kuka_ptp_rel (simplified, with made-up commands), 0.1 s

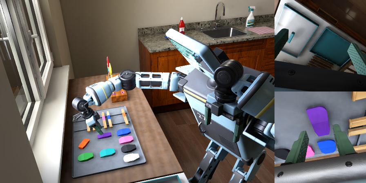R joints 122 45 -111 53 -66 101 25, 540 -439 57, -38 13 -91, -33 -94 0, 46. L joints 156 49 -82 108 -50 116 -109, 353 238 385, 0 0 -100, 0 100 0, 110. Torso joints 412. Base. Camera 930 669 903, -45 -76 -47, -84 53 -6

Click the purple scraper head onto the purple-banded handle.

R: PTP_REL {A1 -0.53, A2 0.53, A3 -0.05, A4 1.19, A5 -0.11, A6 -0.93, A7 0.51}
